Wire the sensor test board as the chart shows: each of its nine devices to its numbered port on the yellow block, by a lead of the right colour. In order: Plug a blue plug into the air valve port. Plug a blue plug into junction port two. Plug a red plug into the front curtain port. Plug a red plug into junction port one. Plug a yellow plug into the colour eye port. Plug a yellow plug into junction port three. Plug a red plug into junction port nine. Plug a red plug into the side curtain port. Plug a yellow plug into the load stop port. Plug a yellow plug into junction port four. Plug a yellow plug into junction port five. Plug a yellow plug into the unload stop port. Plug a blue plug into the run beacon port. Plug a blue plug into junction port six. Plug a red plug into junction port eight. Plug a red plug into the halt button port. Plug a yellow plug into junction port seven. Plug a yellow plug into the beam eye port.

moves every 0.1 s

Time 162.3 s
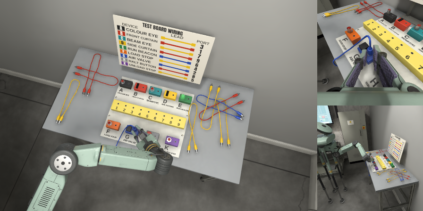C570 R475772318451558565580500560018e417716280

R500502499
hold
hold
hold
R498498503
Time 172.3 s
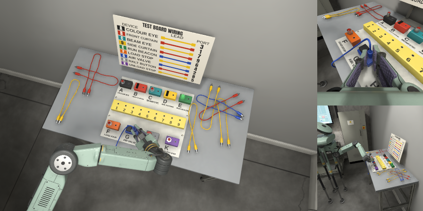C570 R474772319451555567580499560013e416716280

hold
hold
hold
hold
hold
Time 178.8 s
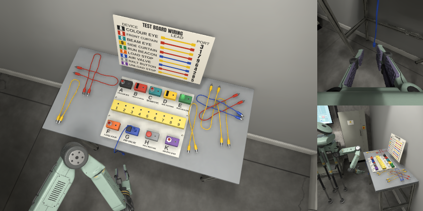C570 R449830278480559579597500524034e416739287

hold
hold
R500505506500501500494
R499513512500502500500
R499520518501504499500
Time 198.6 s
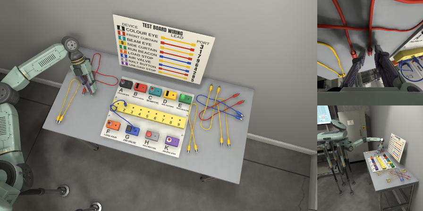C570 R413782380522579443595470495024e335734351

hold
hold
R501502500500500499488
hold
R500501500
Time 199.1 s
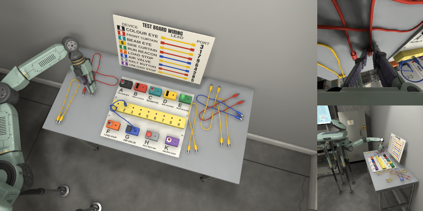C570 R413783380523579444595469495014e335734351

R500500500500500500500
hold
R500500500500500500495
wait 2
R497490500
R494478500502500498500
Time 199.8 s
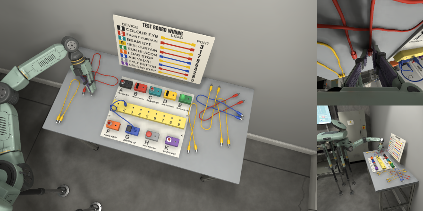C570 R412781380523579443595469495013e334734351

R494467501510502492500
R495461502518505486500
R495458503526508483500
R497458504531509481500
R498460505534510482500
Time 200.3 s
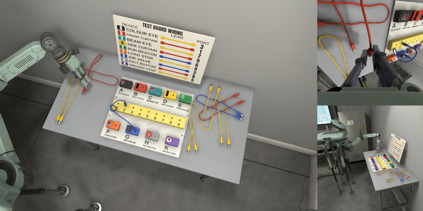C570 R410761381540588473583453470013e316723342

R498461505536510484500
R497462505536510487500
R496461506538509490500
R495458507539508494500
R494455507538507496500
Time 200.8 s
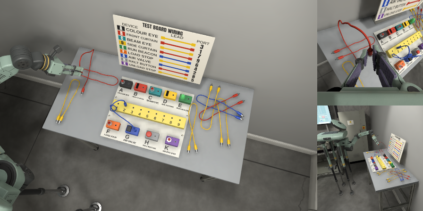C570 R408738384558577526564476427013e297719327

R492450508530504497500
R490445510522502497500
R491449509513501497500
R493455508506500496500
R495461506503500495500
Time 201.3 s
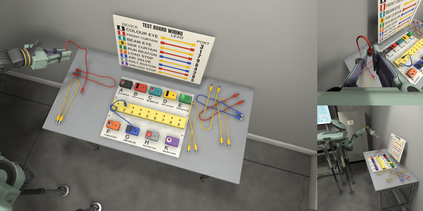C570 R403711389564560549560500420013e293715321

R496467504503500496500
R497472503503500497500
R499475502502500497500
R499476501502500497500
R499477501502500498500
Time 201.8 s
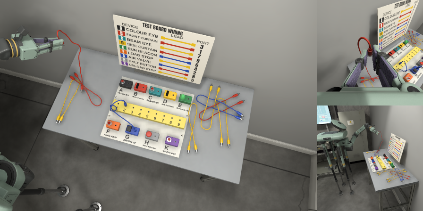C570 R402695390568553551560500420013e295711321

R499477500502500498500
R500478500502500497500
R500478501502500497500e506498505
R500477500502500498500e509502510
R500476500502499498500e509499508
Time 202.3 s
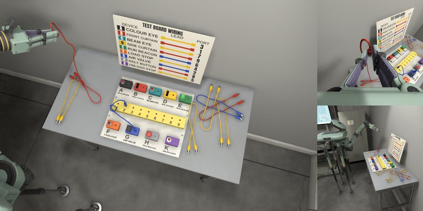C570 R401682390570549552560500420013e298710323

R501474500502499497500e507493502
R501474500502500497500e507492501
R500477500502500497500e508496505
R500486501e506500505
R500495500
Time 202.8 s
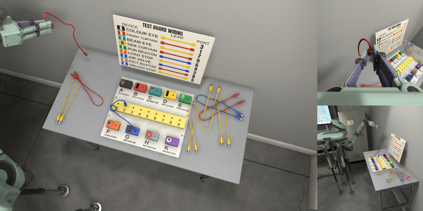C570 R402670391572544554560500420013e302707325

hold
R500500500
hold
hold
hold
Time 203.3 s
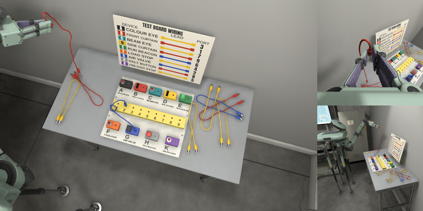C570 R402670391572544554560500420013e303707325

hold
hold
hold
hold
hold
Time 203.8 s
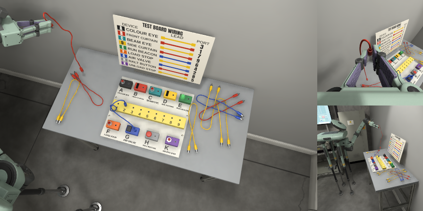C570 R402670391572544554560500420013e303707325

hold
hold
hold
hold
hold
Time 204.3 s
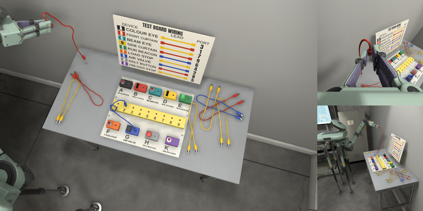C570 R402670391572544554560500420013e303707325

hold
hold
hold
hold
hold
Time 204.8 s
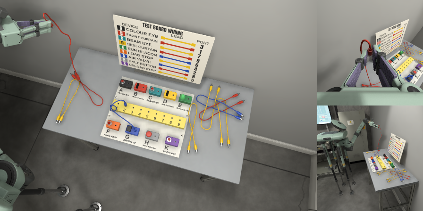C570 R402670391572544554560500420013e302707325

hold
hold
hold
hold
hold
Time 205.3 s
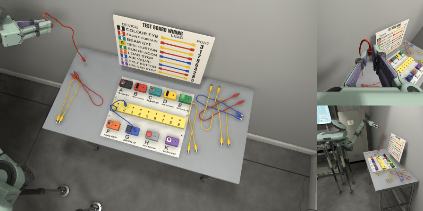C570 R402670391572544554560500420013e303707325

hold
hold
hold
hold
hold
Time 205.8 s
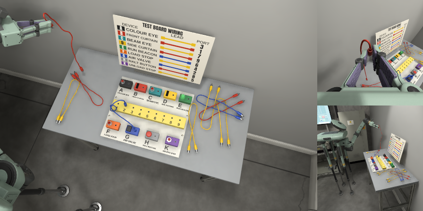C570 R402670391572544554560500420013e303707325

hold
hold
hold
hold
hold
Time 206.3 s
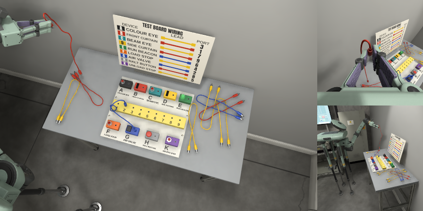C570 R402670391572544554560500420013e302707325

hold
hold
hold
hold
hold
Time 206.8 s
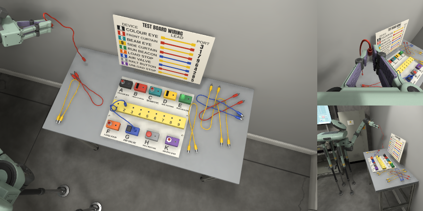C570 R402670391572544554560500420013e303707325

hold
hold
hold
hold
hold
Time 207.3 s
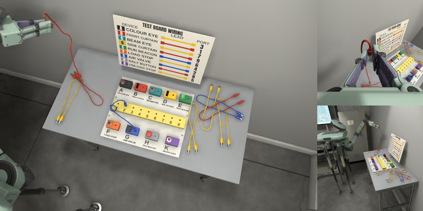C570 R402670391572544554560500420013e302707325

hold
hold
hold
hold
hold
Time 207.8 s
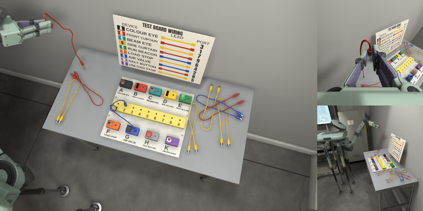C570 R402670391572544554560500420013e303707325

hold
hold
hold
hold
hold
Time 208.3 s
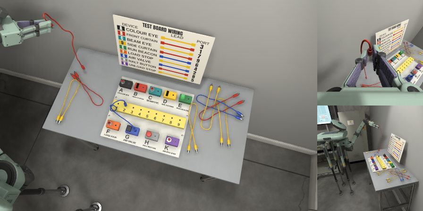C570 R402670391572544554560500420013e303707325

hold
hold
hold
hold
hold
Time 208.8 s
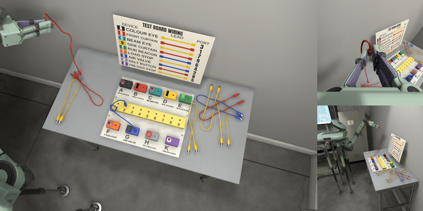C570 R402670391572544554560500420013e302707325

hold
hold
hold
hold
hold
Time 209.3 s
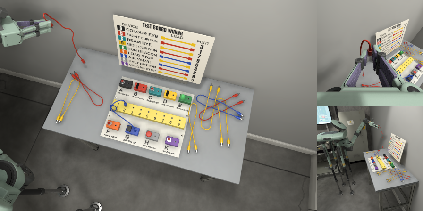C570 R402670391572544554560500420013e303707325

hold
hold
hold
hold
hold
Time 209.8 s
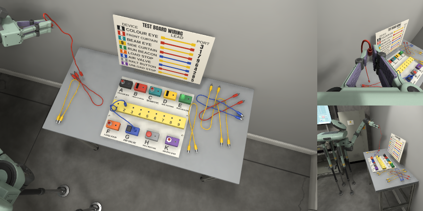C570 R402670391572544554560500420013e302707325

hold
hold
hold
hold
hold
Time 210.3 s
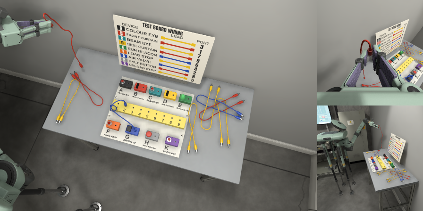C570 R402670391572544554560500420013e303707325

hold
hold
hold
hold
hold
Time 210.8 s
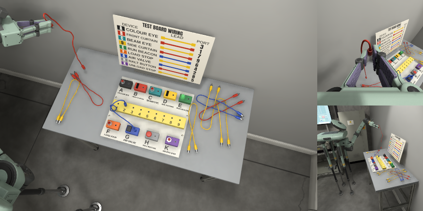C570 R402670391572544554560500420013e303707325

hold
hold
hold
hold
hold
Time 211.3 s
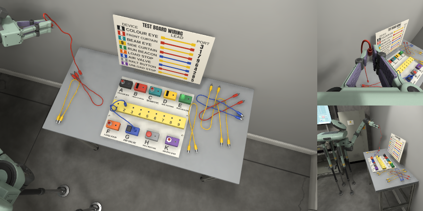C570 R402670391572544554560500420013e302707325

hold
hold
hold
hold
hold
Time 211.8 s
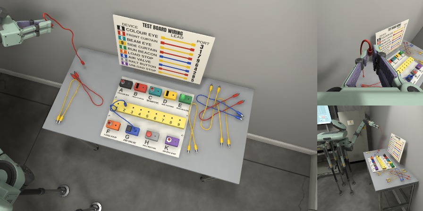C570 R402670391572544554560500420013e303707325

hold
hold
hold
hold
hold
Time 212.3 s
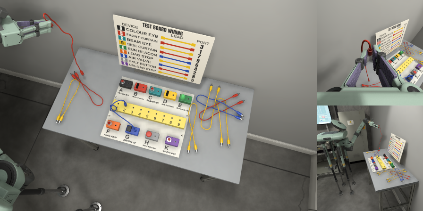C570 R402670391572544554560500420013e302707325

hold
hold
hold
hold
hold
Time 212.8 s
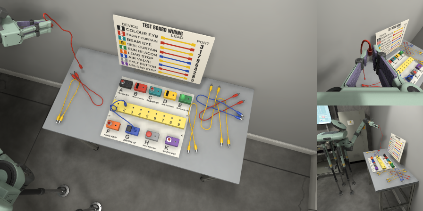C570 R402670391572544554560500420013e303707325

hold
hold
hold
hold
hold
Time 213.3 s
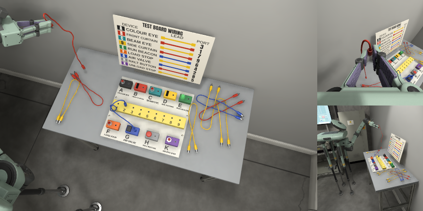C570 R402670391572544554560500420013e303707325

hold
hold
hold
hold
hold
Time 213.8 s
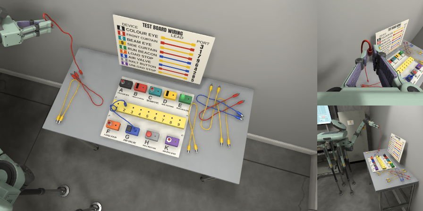C570 R402670391572544554560500420013e302707325

hold
hold
hold
hold
hold
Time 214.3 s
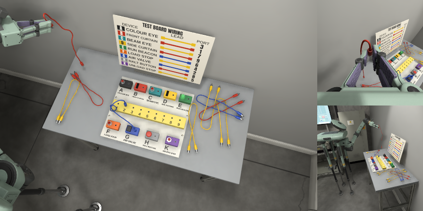C570 R402670391572544554560500420013e302707325

hold
R502503504500504500500
R504507508500508500500
R505509510500510500500
R506508509500510500500
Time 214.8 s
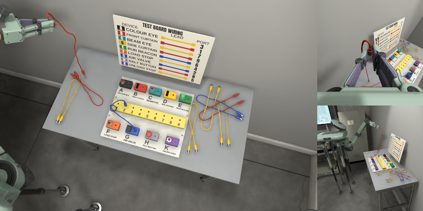C570 R403673393577544547552500415013e305711329

R506507508500509500500
R505507509501509500500
R505508509500509500500
R505508509500509500500
R505507509500509500500
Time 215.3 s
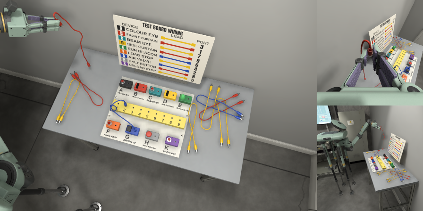C570 R406677398584544532536500407013e311717336

R505507509500509500500
R505508509500509500500
R505508508500509500500
R503509504
R501510501
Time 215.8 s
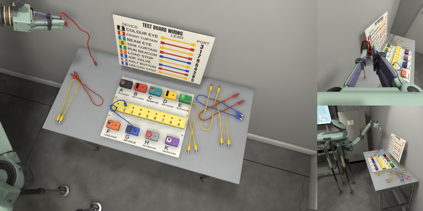C570 R409681402588544519521500402013e318721341

R500510500
R502510499500501500500
R505510498
R508512496500500500500
R516516493499496502500
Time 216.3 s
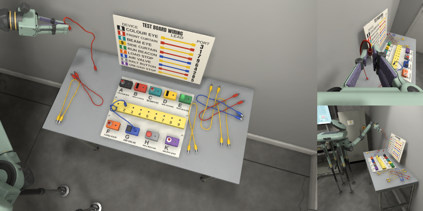C570 R410687402588544519521500402013e316725342

R525521490497491504500
R534527487494485506500
R538533486493481507500
R541537485492475508500e507467491
R541539485492471509500e522470499
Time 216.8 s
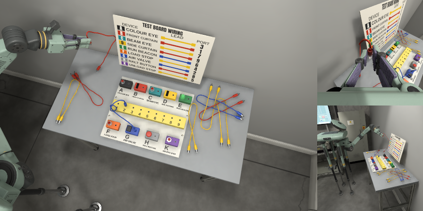C570 R429703395573556538550494414013e315717339

R542541484493467509500e542481511
R540540487494465507500e559495520
R541540486496463506500e573497520
R542540485498462505500e581489510
R541538485501463504500e583485499
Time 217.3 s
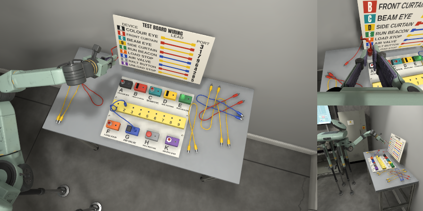C570 R452727387529569566593496464013e348710346

R540538485504465503500e587493493
R541539485505469502500
R541539485505473502500
R538539485505480501500
R534539486504487501500
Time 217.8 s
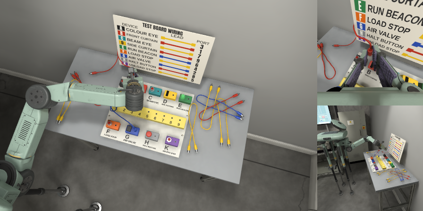C570 R474748379487563576599501517013e392714339

R526538490502493501500
R517533494
R508527496
R502519499500500499500
R501512500
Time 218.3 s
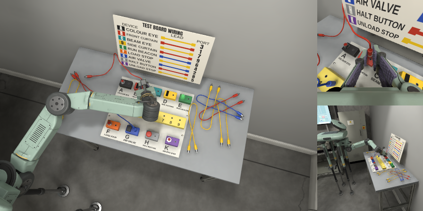C570 R482764375481562576597501523013e403724336

hold
hold
hold
hold
R500505498501500500500
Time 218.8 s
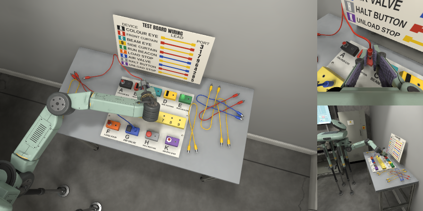C570 R482765375481562576597501523013e403724336

R500509497503500499500
R500509498
R500508500
R500507500
R500506500
